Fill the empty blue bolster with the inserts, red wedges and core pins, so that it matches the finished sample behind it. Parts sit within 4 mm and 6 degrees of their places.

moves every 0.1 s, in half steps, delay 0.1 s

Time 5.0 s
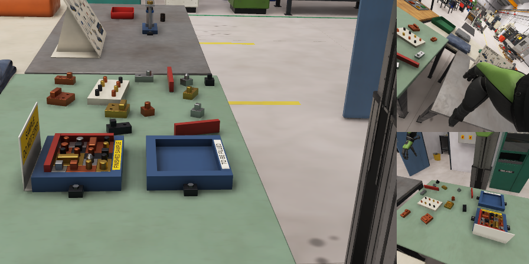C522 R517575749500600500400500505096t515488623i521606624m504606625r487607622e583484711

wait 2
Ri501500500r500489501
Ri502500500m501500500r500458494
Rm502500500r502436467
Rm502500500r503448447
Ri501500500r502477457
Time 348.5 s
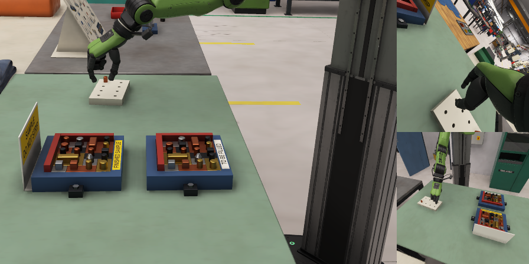C522 R437614626493597522406501467019t515523625i515570626m506543575r490540566e526556660

R484498609502532501500
R490498609504532501500
R495500602504530501500
R495510583502524501500
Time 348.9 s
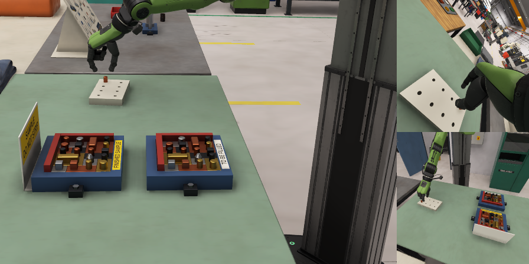C522 R434615650498597525400501491019t515523625i515570626m506543575r490540566e524553672

R495520562502514501500
R496522535
R499518515
R501510503
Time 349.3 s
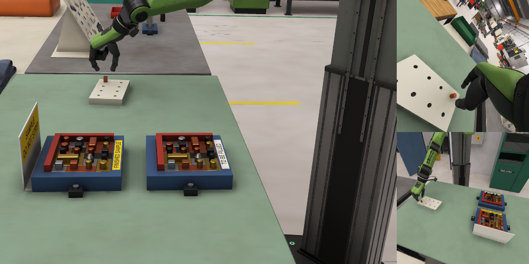C522 R433619661500597526400500500019t515523625i515570626m506543575r490540566e524552677

hold
R500498500499500502500
hold
hold
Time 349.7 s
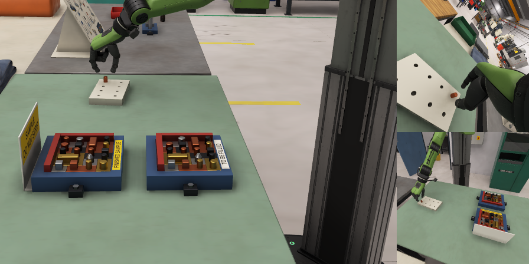C522 R433620661500597525400500500019t515523625i515570626m506543575r490540566e524552677

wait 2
R500512500500498500500t501507500i500493500
R500522500
R501524498499496497500t500507500i500493500
R501522498500496500500t500505500i501492500
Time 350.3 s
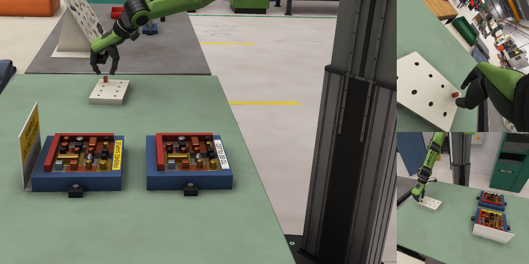C522 R433622662500597525400500498012t515528625i515566626m506543574r490540566e523552676

R503516499500496500500t500505500i501493500
R502510501t500505500i501492500
Rt500505499i501492499
Rt500503499i500494498
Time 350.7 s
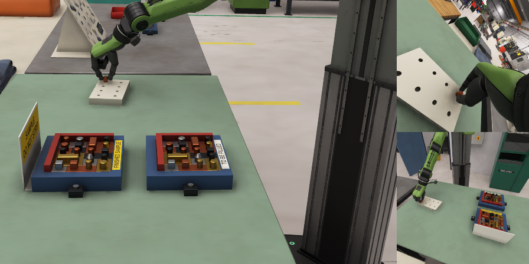C522 R433626661500597525400501496003t515533625i516558627m506543574r490540566e523552674

Rt501509497i501490496m500500498r500500498
Rt501514495i502486494m500500497r500500497
R501500498t502516495i503485494m500500497
Ri503485494m500500497r500500497
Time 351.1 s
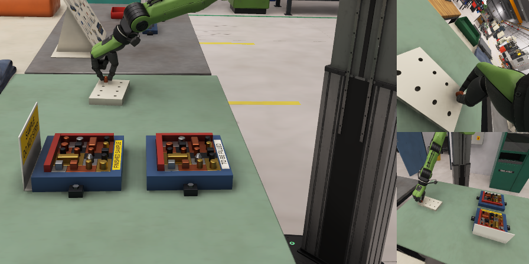C522 R433626662500597525400501496001t515534624i516556626m506543573r490540564e523552674

Rm500500497r500500497
Rm500500497
Rm500500497r500500497
hold
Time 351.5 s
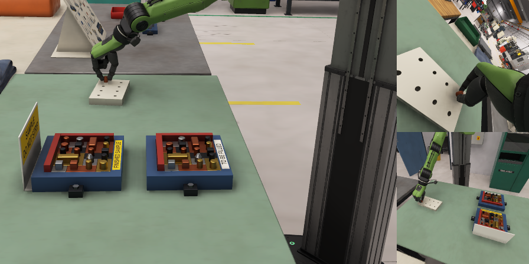C522 R433626661500597524400501496000t515535624i517556626m506544569r490540561e523552674

Rm500500497r500501497
hold
R500498500m500500497r500501498
R500484500500502500500
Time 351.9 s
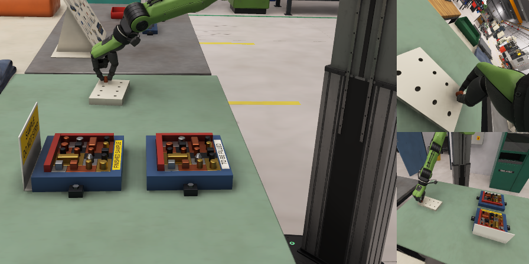C522 R433626661500597524400501496000t515535624i517556626m506544566r490541557e523552674

R501468498502504501500
R501452496502506501500m500501498r500501499
R505444491502506501500
R515448476502500501500
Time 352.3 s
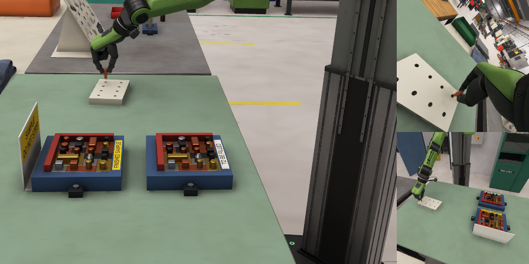C522 R433618661500597526400500499001t515534624i517556626m506544563r490542556e524552677

R524462462502492501500
R529478455500488500500
R528490459498488499500
R520498469498492499500
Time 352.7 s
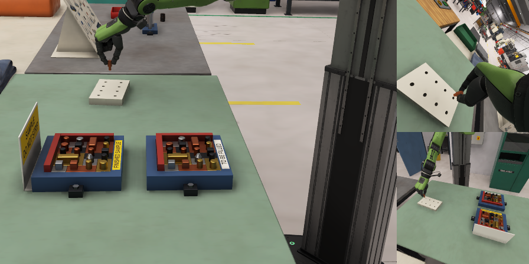C522 R438610653497597526400499493001t515534624i517556626m506545563r490543556e527554680

R511500481498494499500
R504500489
hold
hold
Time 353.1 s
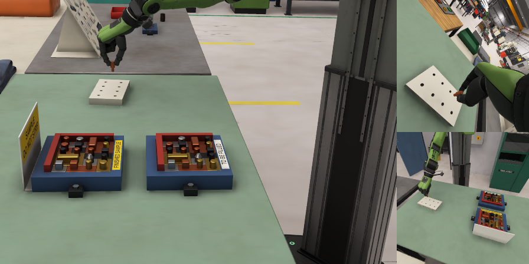C522 R441610650497597525401499490001t515534624i517556626m506545563r490543556e529555679

Rt503515495r500501500
hold
B499500506
B498500516
B496500529
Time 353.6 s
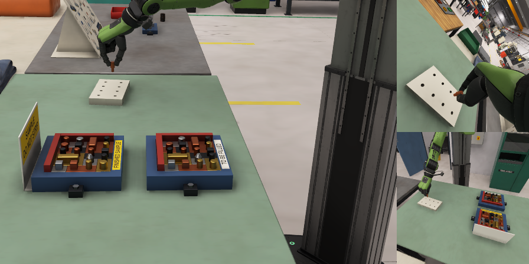C522 R441610649497597525401499489001t516534624i517556626m506545563r490543556e529555679

R501500496 B494500540
B493500550
B492500559
R500498500 B490499566
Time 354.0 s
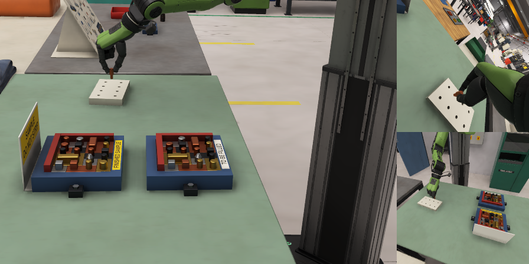C522 R443611630494597524402499478001t516534624i517556626m506545563r490544556e527555670

R501498498 B490499571
B490499574
B489499576
B489499576
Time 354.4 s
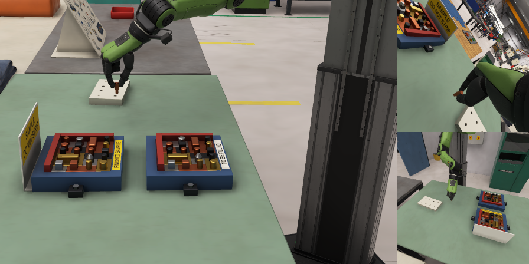C522 R452610596489597522409499458001t516534624i517556626m506545563r490544556e525555653

B489499575
B490499570
B491499565
B492500557
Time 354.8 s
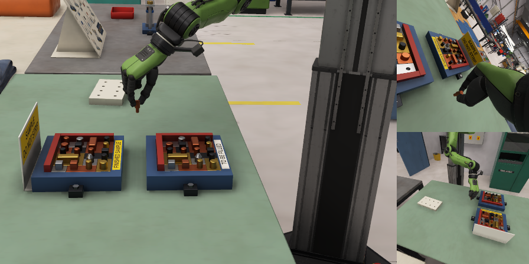C522 R470610563484597519421499438001t516534624i517556626m506545563r490544556e528555635

B493500549
R499500502 B494500540
R499500502 B496500529
R499500502t504515495 B498500517
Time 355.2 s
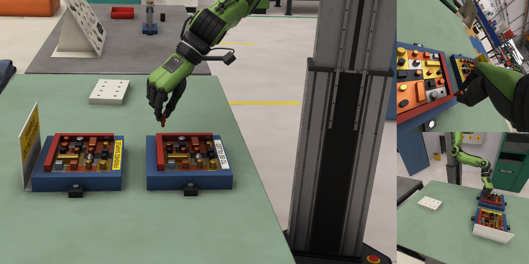C522 R485610543481597517432499427001t516534624i517556626m506545563r490544556e532555624

R497500501
hold
hold
R502500501
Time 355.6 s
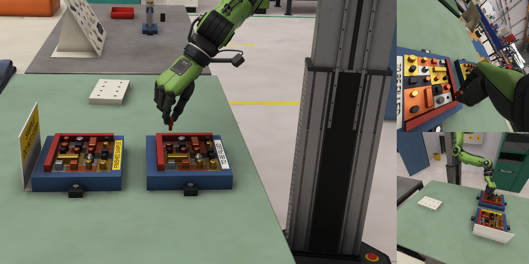C522 R488610540480597516434499425001t517534624i517556626m506545563r490544556e533555622

hold
hold
hold
R500516500500498500500
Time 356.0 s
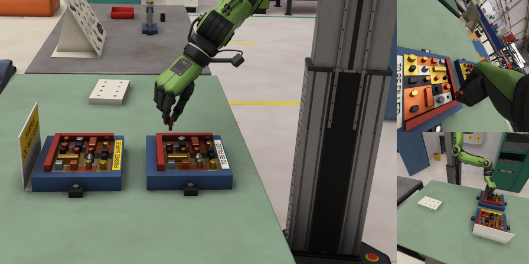C522 R488610540480597516434499425001t517534624i517556626m506545563r490544556e533555622

R498530499501496498500
R498528499
R500518500
R500510500t501515495
